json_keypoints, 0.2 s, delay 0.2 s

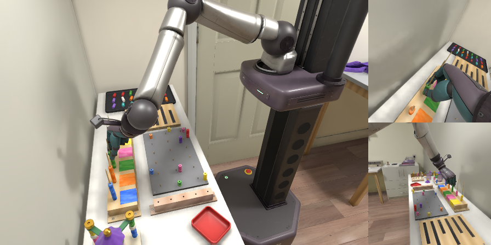R 679 101 88, 34 7 -94, 20 -98 0, 1, tips 15 35 125, 16 58 126, 7 44 65, -10 42 58, -22 41 52. Base. Camera 614 699 611, -23 -78 -59, -96 29 -1
{"arm": {"points": [638.6, 93.1, 201.2, 676.8, 111.6, 88.5, 681.0, 91.3, 88.5], "thumb": [15.1, 35.3, 125.1], "index": [16.4, 57.8, 126.2], "middle": [6.6, 44.2, 64.8], "ring": [-10.4, 42.1, 57.5], "little": [-21.8, 41.5, 52.1]}, "base": [0.0, 0.0, 0.000]}

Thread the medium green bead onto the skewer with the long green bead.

{"arm": {"points": [638.2, 92.2, 198.8, 676.5, 110.3, 86.1, 680.5, 90.7, 86.1], "thumb": [16.6, 44.8, 122.6], "index": [16.8, 48.2, 123.1], "middle": [6.5, 44.0, 65.0], "ring": [-10.1, 41.9, 57.4], "little": [-21.3, 41.0, 52.5]}, "base": [-0.1, 0.0, 0.000]}
